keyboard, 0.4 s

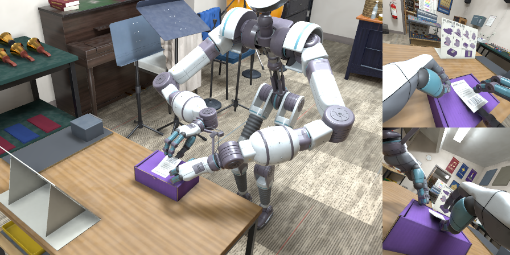R -54 925 1293, -50 70 -51, -49 -72 -50, 39, tips 22 27 153, 30 86 154, 6 86 154. L -40 941 1184, -50 68 54, 73 1 68, 0, tips 22 -52 152, 30 -68 154, 6 -62 153. Base. Camera 1841, 1 52 85, 100 -2 0

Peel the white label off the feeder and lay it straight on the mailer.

R> a4 s6 i12 q2 l10 z26 thumb 0 -10 0 index 0 4 0 middle 0 4 0
